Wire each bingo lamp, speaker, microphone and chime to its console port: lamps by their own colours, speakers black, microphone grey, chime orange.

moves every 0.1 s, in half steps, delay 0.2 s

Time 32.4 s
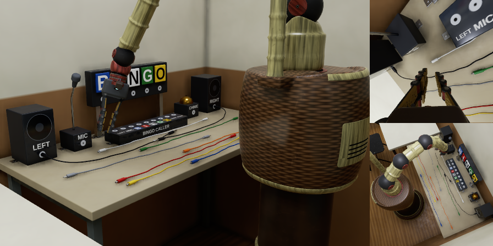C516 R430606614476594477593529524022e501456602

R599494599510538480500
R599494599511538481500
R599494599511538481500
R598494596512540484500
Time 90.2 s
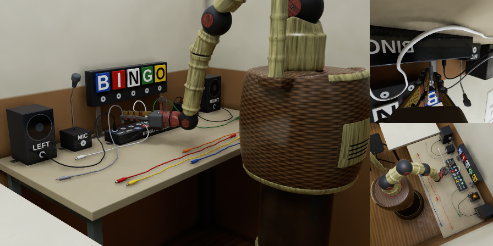C516 R440608655404503529471501404010e532507613

R503510499
R503506499
R503504499
hold
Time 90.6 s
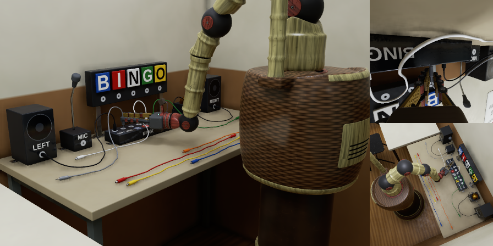C516 R440610655404503529471501404010e532509613

R503500499
hold
hold
R504502500498496499500
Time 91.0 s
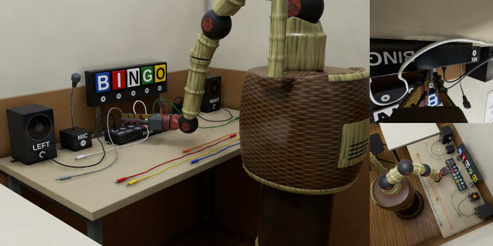C516 R440611655404502529471501404010e532510613

R504508500498492499500
R505514498499488497500
R508518497500488496500
R508518497498490495500
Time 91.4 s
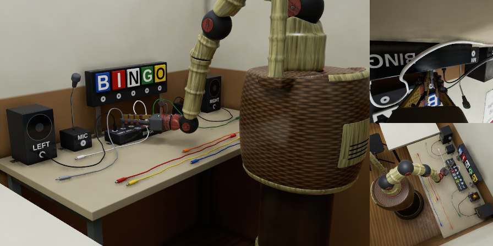C516 R440612656404503527473501404010e533511614

R509522495498492495500
R509518495498492495500
R509516495498492495500
hold
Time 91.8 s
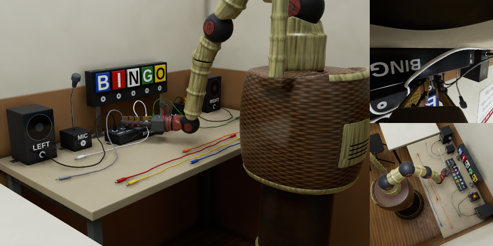C516 R440614656402503519481501402010e534514617

hold
R510514494
hold
hold
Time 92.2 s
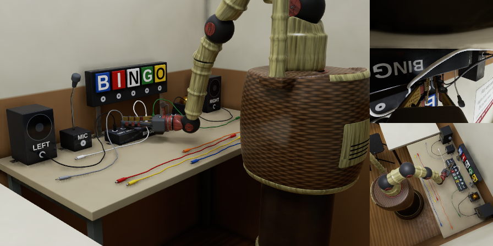C516 R440614656401503516484501401010e535515619

R506506496497500496500
R505500498498500499500
R503494499499500502500
R503490499
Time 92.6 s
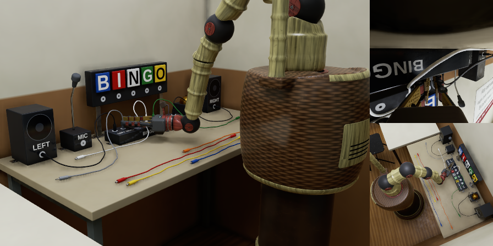C516 R440614656401503516484501401010e535514619

hold
hold
R503490499501500503510
hold
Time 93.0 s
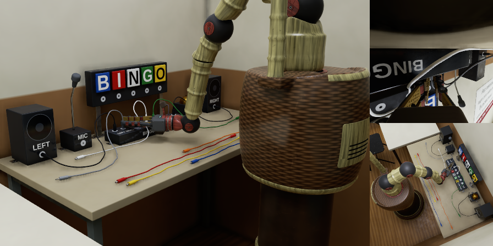C516 R440614656401503516484501401010e535514619

hold
hold
hold
hold
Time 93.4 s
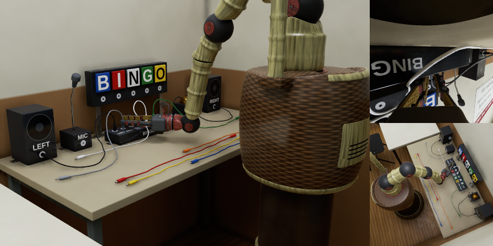C516 R440613656401502516484501401019e535514618

hold
R502496501
hold
hold
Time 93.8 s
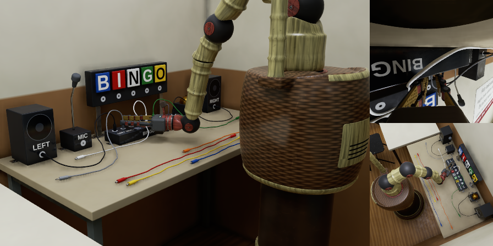C516 R440614656401502516484501401020e535514619

hold
R512496499
R521494497
R537492493501500498500
R548488492505498494500
R559484489516494486500
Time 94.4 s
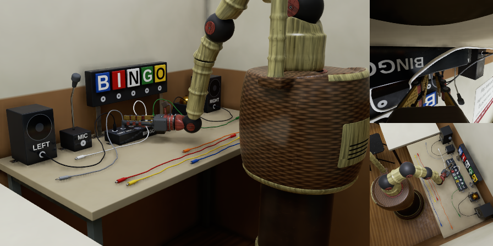C516 R442613656401502516484501401020e536513619

R563476490527490476500
R561470490539480466500
R556466490548472457500
R551464491556462454500
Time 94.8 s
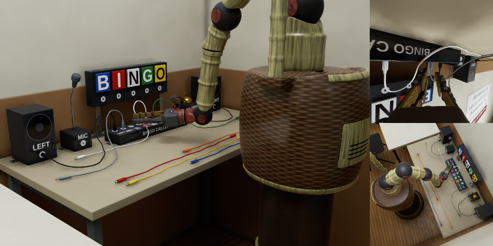C516 R454610654402513512490517402020e541503621

R549466491560454454500
R549468491561446456500
R549472486562442459500e527418482
R547478481563436466500
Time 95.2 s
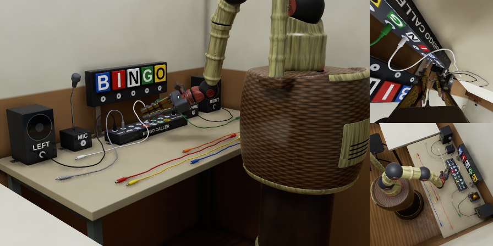C516 R465604651409542497526551418020e549480621

R545484475563432471500
R544494470563428475500
R541498466561424479500
R543504461557420483500
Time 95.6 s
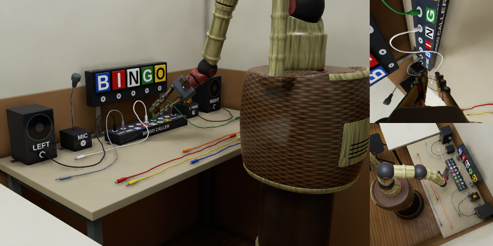C516 R474600647426566484567567468020e554464617

R543502461553416488500
R544504459549412491500
R543502461545408495500
R543504461541406498500
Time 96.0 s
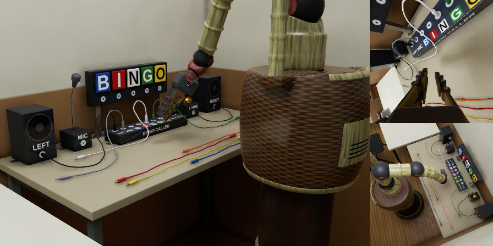C516 R483601639445580477572560536020e554457612

R543504461537404498500
R544504459532404498500
R543502461530402499500
R541506462528402498500
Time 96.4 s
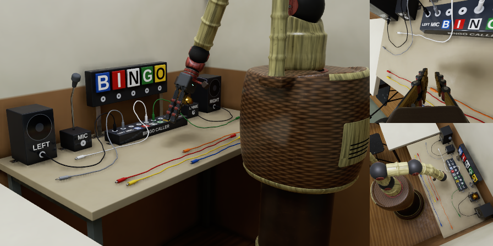C516 R491603631465589470529541587020e554454608

R539510466528404498500
R539520466530408499500
R538528467531414500500
R535530470530430501500
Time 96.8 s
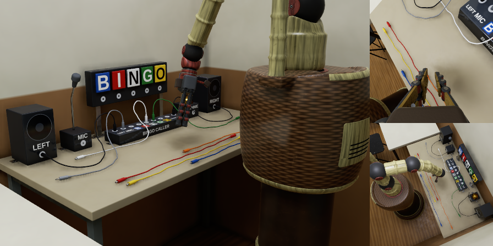C516 R500605624486595472466522591020e551452603

R528530474528450502500
R522526482521470503500
R517518488513484504500
R512508495507494504500
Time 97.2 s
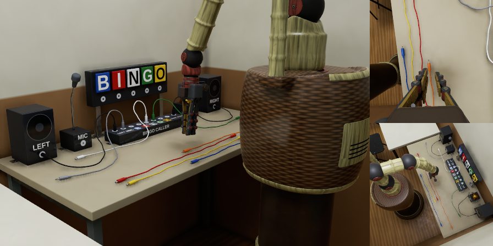C516 R505611619494599486430506571020e550452595

hold
hold
hold
hold
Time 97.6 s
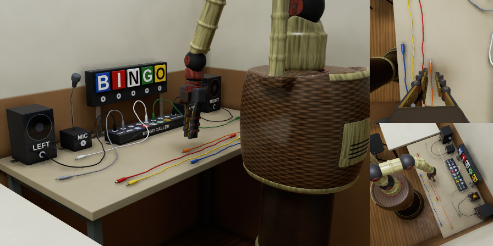C516 R507614617493599492425500566020e551452593

R500510496504502497500
R499526493507502495500
R498542490507502495500
R496548494507502495500
R500546496
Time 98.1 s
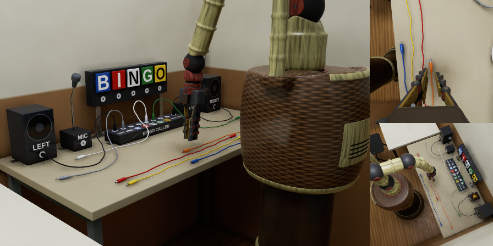C516 R507617616495600494426500567020e548454593

R501536498
R503522499
R504512500
R504508500500500500480
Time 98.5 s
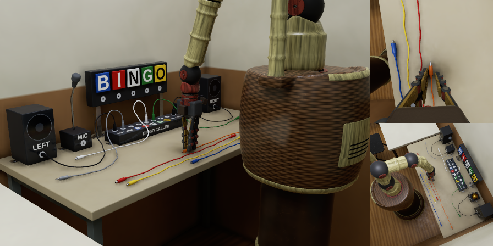C516 R506627615498600497426500567020e542461594

hold
hold
hold
hold
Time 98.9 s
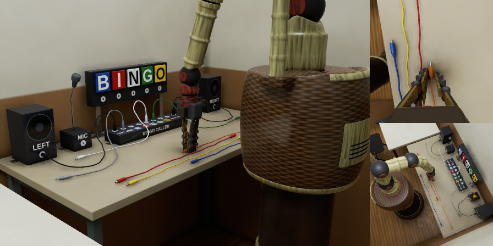C516 R506627615499600498426501568020e541462595

hold
hold
hold
hold
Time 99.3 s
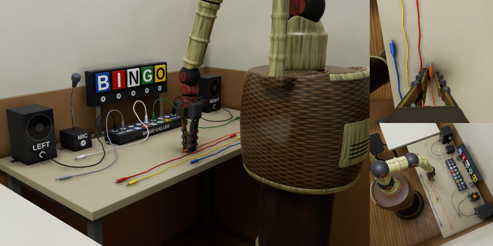C516 R506627615499600497426501568019e541462595

hold
R499506502
hold
hold
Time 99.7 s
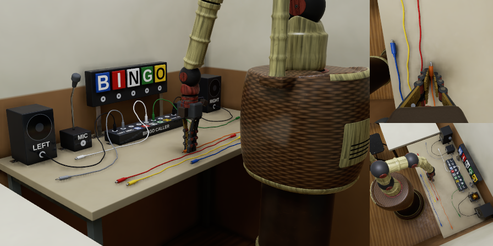C516 R507628615499600497426502568010e541462595

hold
R499498502
R498486504
R499468506500500500500
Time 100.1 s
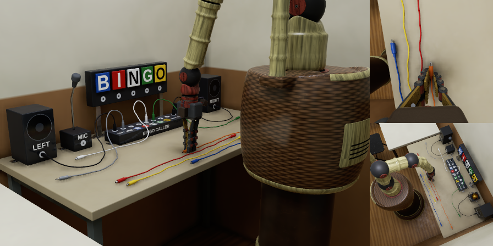C516 R507628615499600497426502568010e541462595

R498448513497500496500
R494438526498496490500
R487436545502488483500
R478446563510478474500
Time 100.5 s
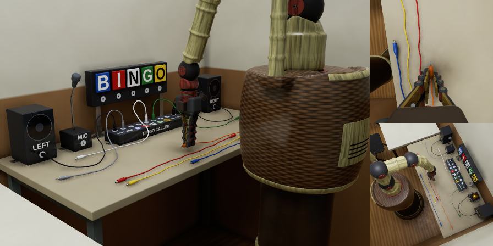C516 R506621617500600496426502567010e543458594

R473454578519468469500
R471462586534458472500
R471464588544448477500
R469462587551442482500
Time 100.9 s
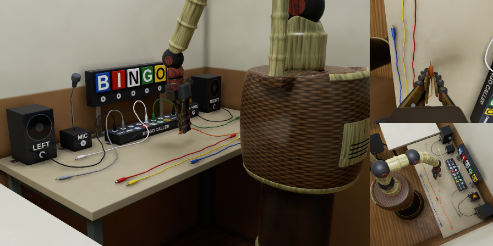C516 R501611631517598507416511554010e538454596

R467460591554442489500
R466462592555444491500
R469468592556446490500
R475476588558450490500
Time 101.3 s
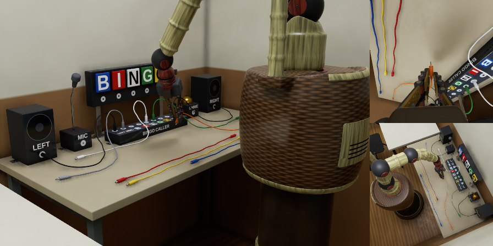C516 R494604650517587546402508520010e536457590

R479486583560454496500
R488498579561458503500
R494508577562460510500
R498514577560464518500
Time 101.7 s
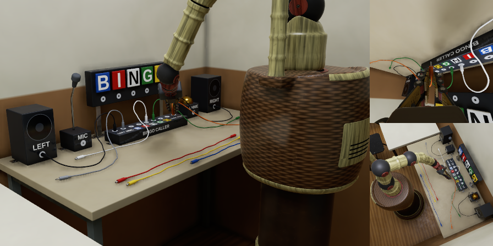C516 R489600668500561579401512491010e538467588

R500518573557468525500e462610584
R500518569549472528500
R493518570542476527500
R493518565530484521500
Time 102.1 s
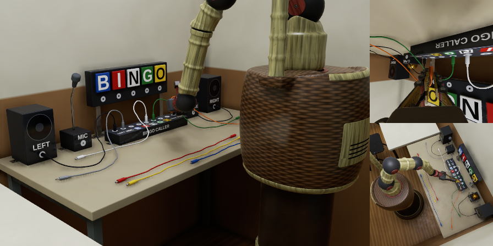C516 R488603683476525594404508473010e534485597

R490508562516492512500
R487504554508496506500
R487502545
R490502531
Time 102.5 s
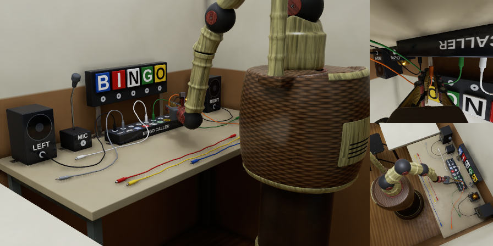C516 R485607698465503594406501465010e535504610

R495500520
R497498510
hold
hold
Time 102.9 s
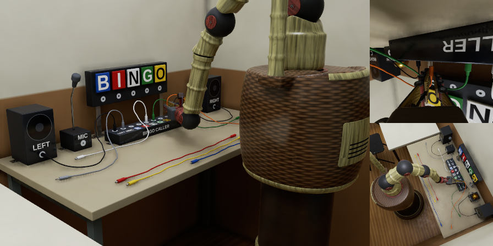C516 R483608703464502593407501464010e535508613

hold
hold
R503502499
R503506499
